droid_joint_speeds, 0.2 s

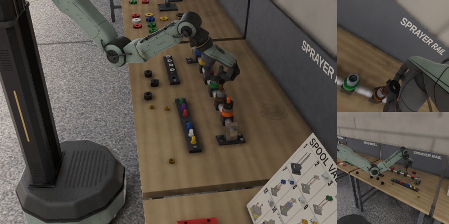R joints 29 42 84 14 -91 -19, 726 -287 955, -1 0 -100, 100 -9 -1, 16, tips 22 31 128, 23 80 130, 8 53 77, -14 51 67. Torso joints 580. Base. Camera 501 -1509 1685, 2 82 -58, 100 -3 -1

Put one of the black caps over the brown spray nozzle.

[-0.04, 0.01, -0.07, -0.03, 0.06, 0.02, 0.99, 0.000, 0.000, 0.000, 0.000, 0.000, 0.000, 0.000, 0.000, 0.000, 0.000, 0.000, 0.000, 0.000, 0.000, 0.000, 0.00]
